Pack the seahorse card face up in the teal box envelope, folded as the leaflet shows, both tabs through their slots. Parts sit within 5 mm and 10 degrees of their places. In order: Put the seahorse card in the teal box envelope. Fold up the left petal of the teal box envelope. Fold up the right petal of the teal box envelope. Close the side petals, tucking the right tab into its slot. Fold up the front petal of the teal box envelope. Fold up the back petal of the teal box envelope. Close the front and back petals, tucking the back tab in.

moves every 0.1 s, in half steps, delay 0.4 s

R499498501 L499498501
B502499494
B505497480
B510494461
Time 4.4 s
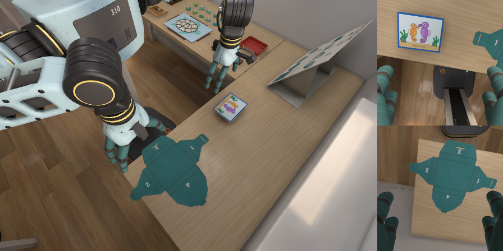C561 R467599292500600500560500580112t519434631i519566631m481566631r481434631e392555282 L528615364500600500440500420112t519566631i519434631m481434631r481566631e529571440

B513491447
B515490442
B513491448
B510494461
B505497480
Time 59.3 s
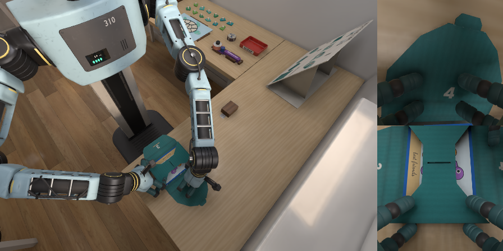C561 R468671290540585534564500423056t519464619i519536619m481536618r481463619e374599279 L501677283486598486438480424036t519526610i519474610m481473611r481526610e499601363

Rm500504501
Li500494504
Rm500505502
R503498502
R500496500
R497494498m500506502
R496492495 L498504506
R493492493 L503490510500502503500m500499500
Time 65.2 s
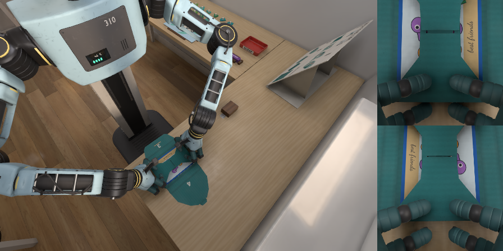C561 R467673291537588529563500422018t519483609i519517609m481517609r481483609e375599279 L495675313470592476437501578018t519517608i519483608m481483609r481517609e530603397

hold
L500500503
L497482500502500501500t500501504
L489466492494500508500i500498503
L476452483485500521500
R498498503500500500500 L458454472473500535500t500500499i500501499
R498498503 L445464463465500546500t500499497i500501498
L441478458461500548500
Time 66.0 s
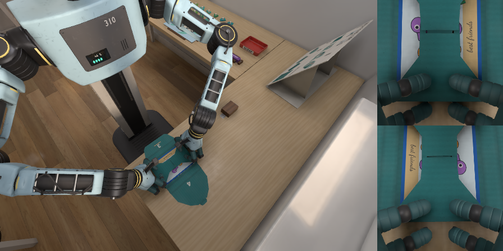C561 R468673291537588529563500422018t519483609i519517609m481517609r481483609e375599279 L495675313470592476438500578018t519517610i519483610m481483609r481517609e530603398

L448488460463500545500
L461502469472500532500
L474516481483498520500
L486520492
L494516498
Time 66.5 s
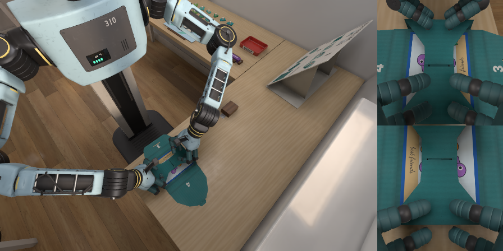C561 R467673291537588529563500422018t519483609i519517609m481517609r481483609e375599279 L486667306450578461438499578018t519517610i519482610m481483609r481517609e529607401

L497510500
L499508502
L499506502
L499506502
hold
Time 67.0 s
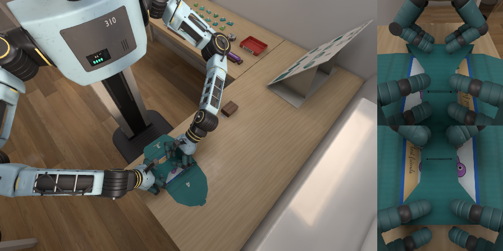C561 R468673291537588529563500422018t519483609i519517609m481517609r481483609e375599279 L481668302440564452437500578018t519517609i519483609m481483609r481517609e526614402

hold
R497500500 L500504503m500499501r500501501
L500506503
R496500499 L500508503
R496498499500502500500 L499510502
Lr500501502
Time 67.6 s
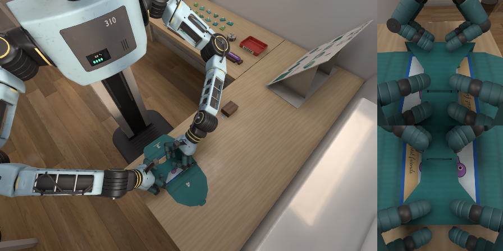C561 R468673291537588529563500422018t519483609i519517609m481517609r481483609e375599279 L481670302440564452437500578018t519517609i519483609m481483608r481517608e525615402

hold
R500500500 Lm500498502
Lr500502503
hold
Lm500498503
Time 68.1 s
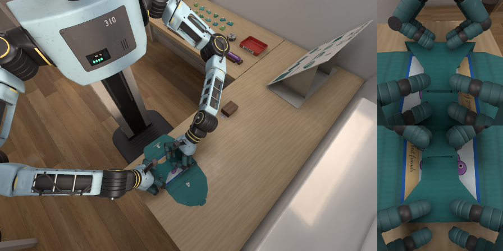C561 R467673290537588529562500422018t519483609i519517609m481517609r481483609e375599279 L481670302440564452437500578018t519517609i519483609m481483608r481517608e525615401

hold
L500510503
L500512503r500502503
L499516502
L499518502
L499516502m500497503r500502503
hold
Lr500503504
hold
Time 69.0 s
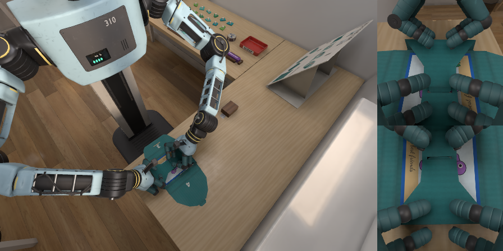C561 R467673290537588529562500422018t519483609i519517609m481517609r481483609e375599279 L481670302441564452437500578018t519517609i519483609m481484609r481517609e525615401

hold
Rt500499500 L499512502
R503498500 L499508502
R505498503 L499506502m500496504
R508496506 L499504502
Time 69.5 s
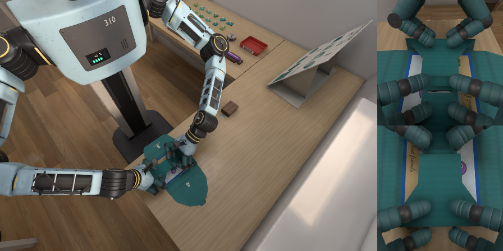C561 R467673290537588529562500422018t519483609i519517609m481517609r481483609e375599279 L481670302441565452437500578018t519517609i519483609m481484609r481517609e525615401

R509498509 Lm500496503
R510498510
R509500509
R509500509
R507502507 Lm500496502r500504503
R505502506r500500501
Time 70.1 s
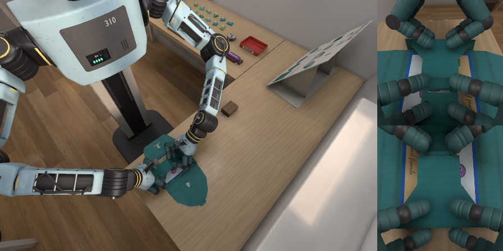C561 R468673291537588529562500422018t519482609i519517609m481517609r481483609e375599279 L481670302441565452437500578018t519517609i519483609m481483610r481517610e525615401

hold
hold
R495500497
R489500492e494492498 L499504502
R484500488 L499496502r500504502
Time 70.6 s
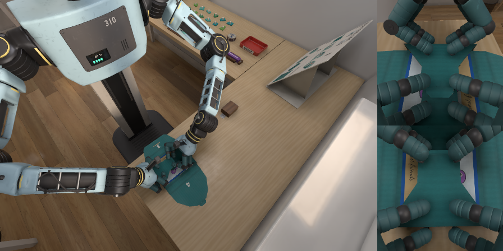C561 R469673292537588529562500422018t519482609i519517609m481517609r481483609e377599279 L481670302440564452437500578018t519517609i519483609m481483610r481517610e525615401

R484500488t500501500 L499486502m500497501e507490497
R489500492 L504476505
L513468512501500498500m500501499r500500499
L533476529509502487500m500503499r500498499
L553488543521502474500r500497498
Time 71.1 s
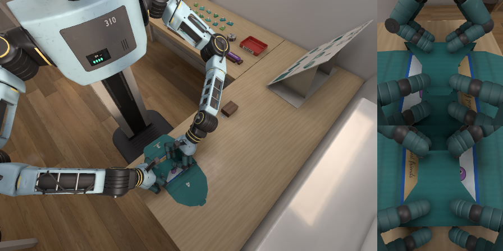C561 R468673291537588529562500422018t519482609i519517609m481517609r481483609e376599279 L481670302440564452437500578018t519517609i519483609m481482610r481517610e525615401

L566506552531502461500m500502499
R499500502 L568520553534502456500
L552532540530500462500
Rt500499501 L533540526521500474500
L513532512512500484500
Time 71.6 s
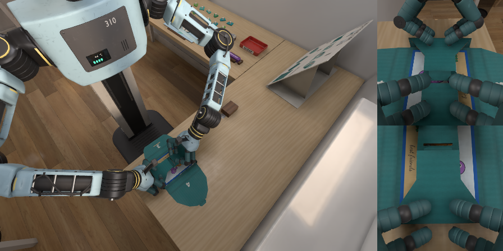C561 R467673290537588529562500422017t519483609i519517609m481517609r481483610e375598279 L485666305444570455438500578018t519517609i519483609m481482610r481519610e529610404

Ri500500501 L504518505506500492500
L500506503
hold
hold
R500502503 L500502503
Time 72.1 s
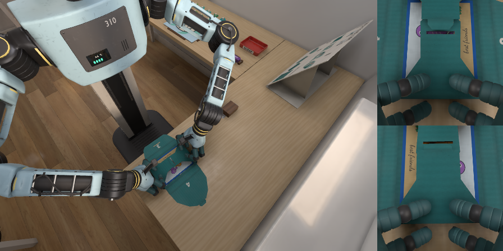C561 R467673290537588529562500422018t519483609i519517609m481517609r481483610e374598279 L495672313461587469438500578018t519517609i519483609m481483609r481517609e531604402

L500506503
R502504504t500499500i500500499
R502504504 L499504502
R504504505 L499502502
hold
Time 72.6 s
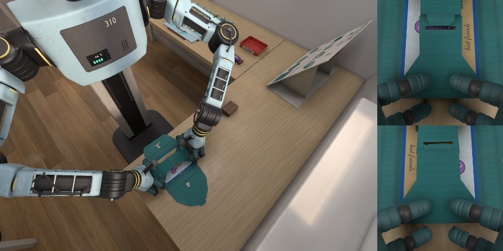C561 R467673290537588529562500422018t519483609i519517609m481517609r481483610e374598279 L495673313463588471438500578018t519517609i519483609m481483609r481517609e531604402

R504502505i500500501
L499500502
R504502505
L497500500
hold
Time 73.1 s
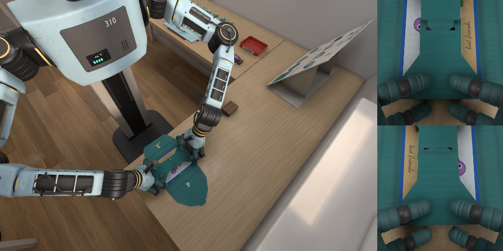C561 R467674290537588529562500422018t519483609i519517608m481517609r481483610e375599279 L495674313463588471438500578018t519517609i519483609m481483609r481517609e531604401

Rt500500501
Ri500501500
hold
hold
R502500504
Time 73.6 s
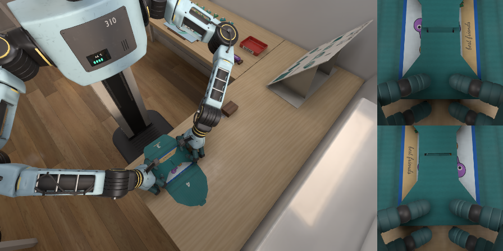C561 R468674291537588529562500422018t519482609i519517609m481517609r481483610e376599279 L495674313463588471438500578018t519517609i519483609m481483609r481517609e531604401

R504500505 L497500500
R504502505 L496500499
R504502505 L494500498
R504502505 L495500497
R504502505 L495500497
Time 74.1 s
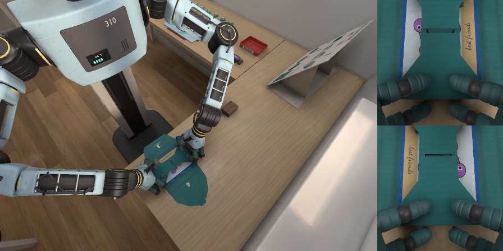C561 R468674291537588529562500422018t519483609i519518609m481517609r481483610e376599279 L495674313463588471438500578018t519517609i519483609m481483609r481517609e531604401

hold
R502502504 L496498499
R502500504 L496498499
Rt500499500
hold
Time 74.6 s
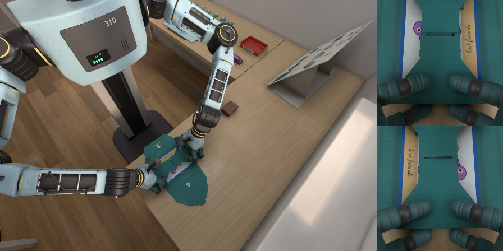C561 R469674291537588529562500422018t519483609i519517609m481517609r481483610e377599279 L494675312463588471438500578018t519517609i519483609m481483609r481517609e530604400

Rr500500499
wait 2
R497494500 L506490509
R494490498498500503500r500500501 L519478518t500506500i500495500m500494500r500506500
R492484497492500511500 L535454530502496501500t500509501i500491501m500490501r500510501
R494482498486500520500 L542436540503486502500i500492501m500492501r500508501
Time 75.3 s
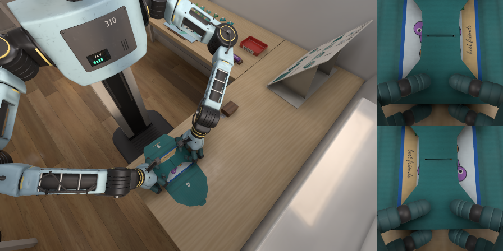C561 R469675292537588529562500422019t519483609i519517609m481517609r481483609e377599279 L494675312463588471438500578018t519517609i519483609m481483609r481517609e530604400

R497480500479498526500 L535444544514460505500
R500480503476500530500t500494500i500506500m500506500r500494500 L520464544526432509500
R507480505475500531500t500484508i500517508m500517508r500483508 L505486541533408512500
R513482509476500530500t500482510i500518510m500519510r500482510 L498496538537396514500e507484517
R524486517480500525500t500487508r500486508 L493502534538392515500e504488508
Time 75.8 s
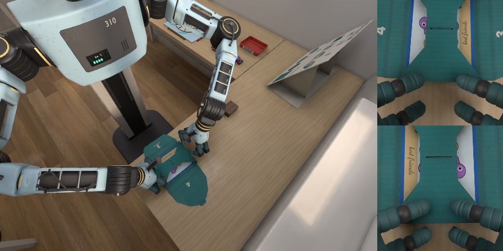C561 R468672291531592525562500422019t519482609i519517609m481517609r481483609e378598278 L499667317464588470434499576033t519525610i519475610m481475610r481525610e533601405

R535490527484500518500m500508504 L493504534538392515500
R542494535490500515500 L493504534538392515500
R543494536491500513500 L492504536538392515500
R543494536491500513500r500499500e575494519 L493504534538392512500
R542494535490500510500e574490521 L492504531538398512500
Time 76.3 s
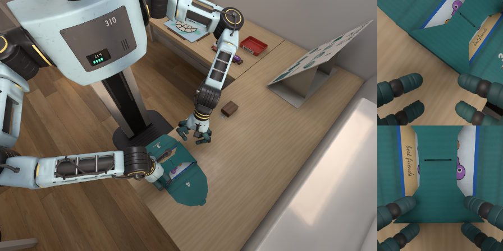C561 R470669292512599510562500422053t519465618i519534618m481535618r481466618e389594278 L501665325475593471404480517035t519526610i519474610m481474610r481526610e536597412

R537496531491500509500e559494520 L493502527530414509500
R527496524493500507500 L495500521523436509500
R516496516 L496500512514462505500
R507498507
hold
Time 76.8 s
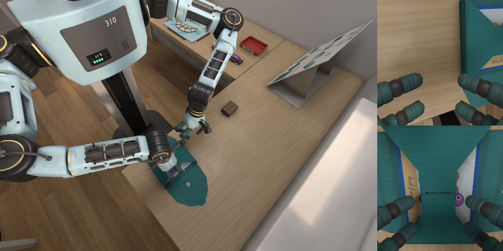C561 R479669299502600503562501422056t519464619i519536619m481536619r481464619e404593281 L500666332484597482422476442035t519526610i519474610m481474610r481526610e536597412

hold
hold
hold
hold
hold
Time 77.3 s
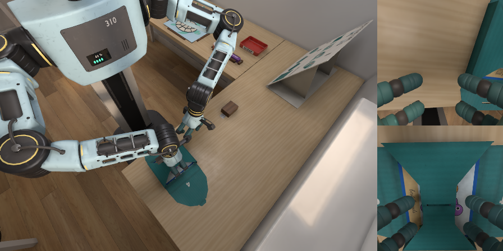C561 R482668302500600500562500422056t519464619i519536619m481536619r481464619e410593284 L499666334484598486438479424035t519526610i519474610m481474610r481526610e535598411

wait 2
R496512499
R494524501500502500500
R493532500500512500500
R493528500500526500500
R491520496500550500500
R489510495500572500500
R487502491500588500500e488504496
R487500491500596500500
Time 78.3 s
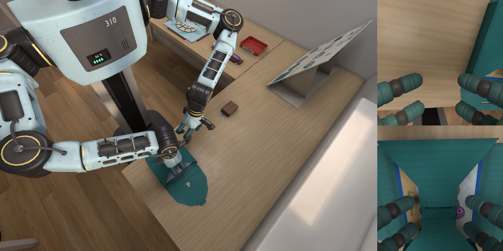C561 R481671302500600500561500421056t519464619i519536619m481536619r481464619e410594284 L499666334484598486438479424035t519526610i519474610m481474610r481526610e535598411

R485498490500600500500
R485500490500602500500
R485498490500602500500
R487498491500602500500e488504496
R487500491500594500500
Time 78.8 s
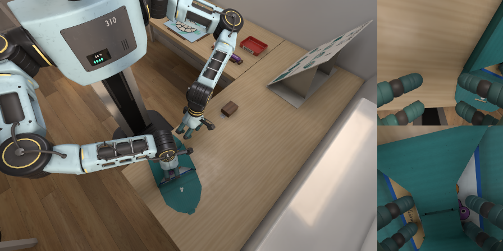C561 R480674300500600500517500401056t519464619i519536619m481537619r481464619e408596284 L499666334484598486438479424035t519526610i519474610m481474610r481526610e535598411

R489500492499584502500
R490500493499566502500
R492498497500548500500
hold
hold
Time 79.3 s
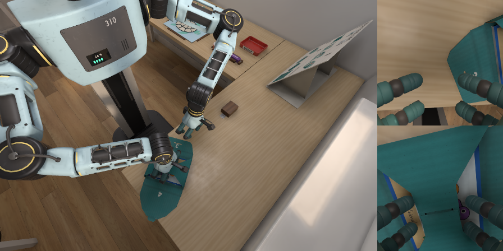C561 R477674298500600501447501415056t519464619i519536619m481537619r481464619e405598283 L499666334484598486438479424035t519526610i519474610m481474610r481526610e535598411

R497498500500488500500
R497494500500470500500
R498478499500466500500
R498462499498472499500
R497454500500466490500
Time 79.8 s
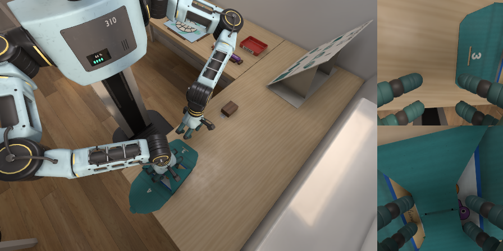C561 R476674297500600501423501436056t519464619i519536619m481537619r481464619e403599282 L499666334484598486438479424035t519526610i519474610m481474610r481526610e535598411

R496456499501452478500e457476481
R494468498503432465500e434484479 L492504497
R491480496504418454500e415490481 L489508492
R489490495506408447500 L484514484
R490492493506404443500t500508494i500492494m500491494r500508494 L481518479
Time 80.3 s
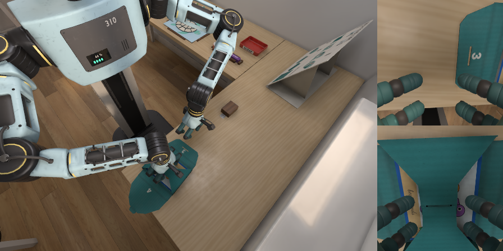C561 R476669296501600500437501423056t519464619i519536619m481537619r481464619e402597281 L499666334484598486438479424035t519526610i519474610m481474610r481526610e535598411

R491492491505402442500t500512491i500489491m500488491r500512491 L479520478
R491494491506402440500t500511491i500489491m500489491r500511491 L476520478
R493494490506402440500t500509495i500491494m500491494r500509494 L479520478
R494496491505404442500t500509498i500492497m500491497r500509497 L479522478
R496498492504412446500t500501499i500499499m500499499r500501499 L481522479
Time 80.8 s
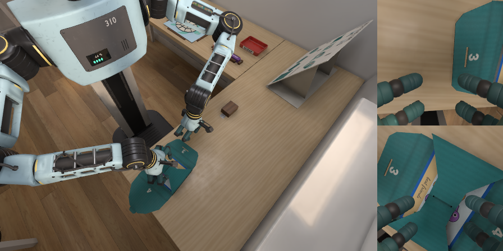C561 R475665296528595512491516402053t519465618i519535618m481535618r481465618e386595278 L498668331484598486438480424035t519526610i519474610m481474610r481526610e534599409

R498504496504424454500t500504498i500495497m500495497r500506497 L480522480
R498516499503448468500t500501499i500498499m500498499r500502499 L481518482
R498526499501470481500t500505498i500494497m500494497r500506497 L484516484
R499524502t500505497i500492496m500492496r500508496 L490508490
Rt500500501i500499500m500499500r500501500 L493504495
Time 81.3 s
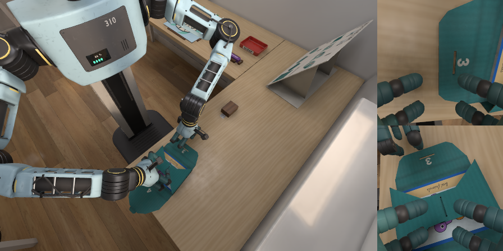C561 R474663295545578543560509421024t519481609i519521609m481521609r481479609e376601279 L493673326484598486438480424035t519526610i519474610m481474610r481526610e532602402

Rt500502500i500497499m500497499r500503499
Rt500498502i500502503m500502503r500497503
Rr500498503
hold
hold
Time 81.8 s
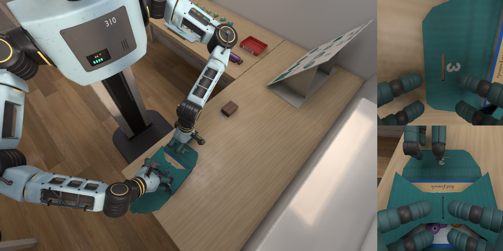C561 R474667294544571555578500437015t519484607i519515606m481515606r481485606e378606281 L491676323484598486438480424035t519526610i519474610m481474610r481526610e530604399

Rt500500501
R500498503
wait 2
R503498500 L499466492
R506498499500502500500 L496444485
R506508499 L499472487
R502518501 L504528501
R499526502 L505550506
R499526502 L502540504
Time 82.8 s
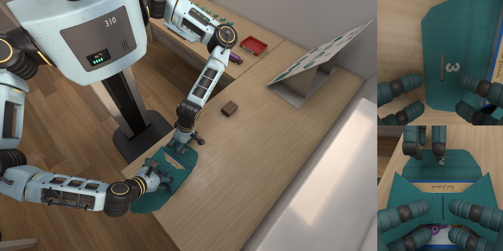C561 R474667294544571555578500437018t519483609i519517609m481517609r481483609e379606281 L490675323484598486438479424035t519526610i519474610m481474610r481526610e530604398

R499524502e510506503 L497518500
R499518502 L495504497
R499512502 L493502495
L494500495
Rm500501501 L495498497
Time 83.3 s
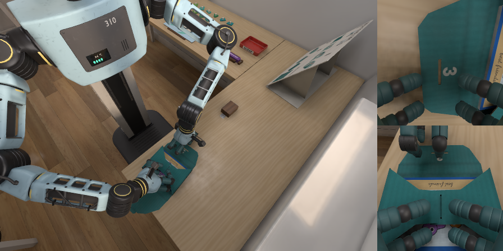C561 R475671294545571555578500437018t519483609i519517609m481517609r481483609e380608282 L491676322484598486438480424035t519526610i519474610m481474610r481526610e529604398

L497494498i500499501
L497490498
L497484498
Rr500500502 L495478497
Rm500501502 L496474495i500501499
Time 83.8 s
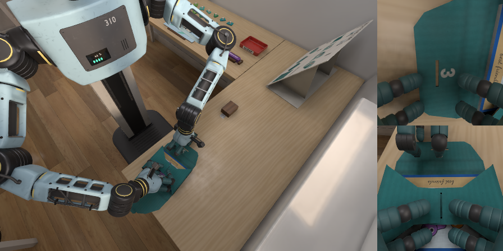C561 R475673294545571555577500437018t519483609i519517609m481517608r481483608e381608282 L490677321485598486438480424035t519526610i519474610m481474610r481526610e528605396

Rm500502502 L493470493501500498500
L490468490502502497500i500502498
Rm500502502r500499502 L484468484504502498500
L482470480505502496500i500503497
L477472476
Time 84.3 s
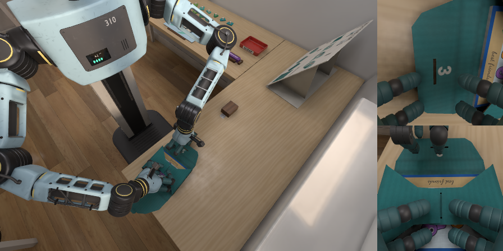C561 R475673294544571554577500437018t519483609i519517609m481517608r481483608e381608282 L490674320485598486438479424037t519526610i519472612m481474610r481526610e529604396

Rm500502503 L477476476505500496500
L477482476i500503497
Rr500498503 L479488478505500496500
L483494483
Rm500503503 L490496490501502498500
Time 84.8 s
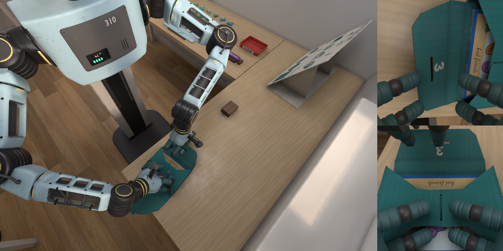C561 R475673294544571554577500437018t519483609i519517609m481517608r481484608e381608282 L488668318487598489438483424037t519526610i519473611m481474610r481526610e528601392

L499498502495502504500i500499501
L511498513489500509500
Rr500497503 L521500525480500518500i500498502
L527502534473500525500e542510592
L531504539466500530500e544510610
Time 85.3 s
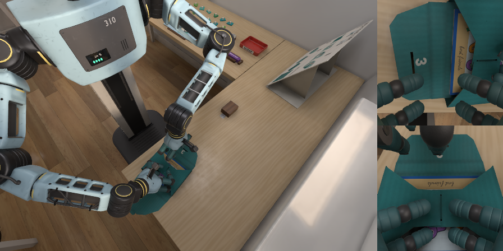C561 R475672294545571554577500437018t519483609i519517609m481517609r481484609e381608282 L484665313489599492437486423034t519526610i519476609m481474610r481526610e525600386

L535508540465500529500t500497499i500503499m500503499r500497499
Rr500496503 L544518534470498521500t500498499
L549530525479498512500t500498499
Rm500504503 L543536511485498507500t500498499i500504498m500504498r500496498
L532532501490498503500t500499500i500501500m500501500r500499500
